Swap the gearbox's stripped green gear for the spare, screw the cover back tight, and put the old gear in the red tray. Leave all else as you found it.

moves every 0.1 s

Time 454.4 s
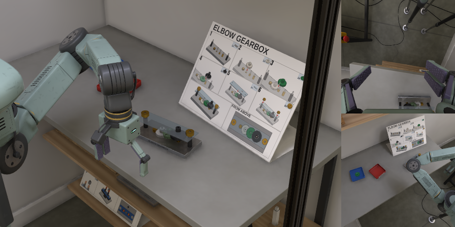C534 R466708501500600500419500559120e433669582

hold
B505502500
B516508500
B530515500
B542521500
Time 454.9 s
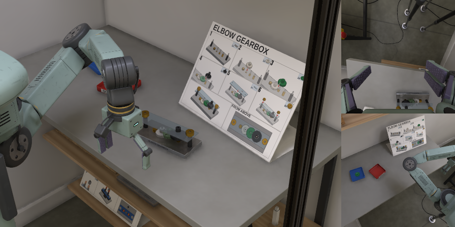C534 R467708510500600500419500559120e434669589

B547523500
B545522500
B536518500
B522511500
B508504500
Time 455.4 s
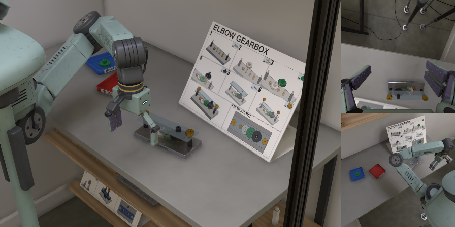C534 R471708532500600500419500559120e438669612

hold
hold
hold
hold
hold
R507500506500502500486
